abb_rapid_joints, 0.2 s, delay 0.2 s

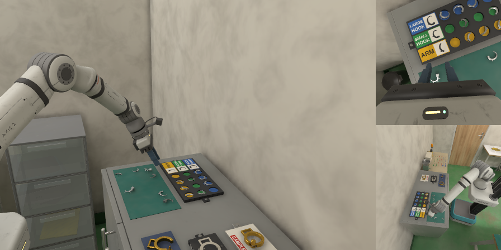R joints -52 52 77 -34 42 -98, 559 507 53, 44 -3 -90, -11 -99 -2, 34. Torso joints 565. Base. Camera 449 -590 599, 20 92 -34, 98 -20 2
MoveAbsJ [-52.1,51.6,76.6,-33.8,41.5,-97.8], vmax, fine, tool0;
g_MoveTo 34.4;
Set_torso [564.8];
Set_base [0.0,0.0,0.0];

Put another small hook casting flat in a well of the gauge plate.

MoveAbsJ [-57.1,49.5,82.9,-33.1,38.8,-96.1], vmax, fine, tool0;
